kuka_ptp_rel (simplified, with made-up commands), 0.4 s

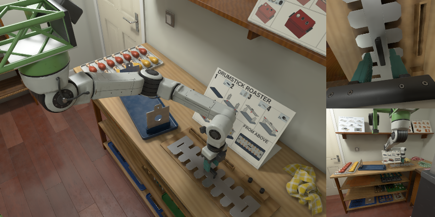R joints -4 69 91 76 -70 -84 20, 746 -335 990, 0 0 -100, 100 -5 0, 39. Torso joints 592. Base. Camera 191 -699 1905, 46 56 -68, 77 -63 0

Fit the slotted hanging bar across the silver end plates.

PTP_REL {A1 0.52, A2 -2.06, A3 0.64, A4 -2.35, A5 1.60, A6 1.94, A7 1.21}
GRIP(35.7)
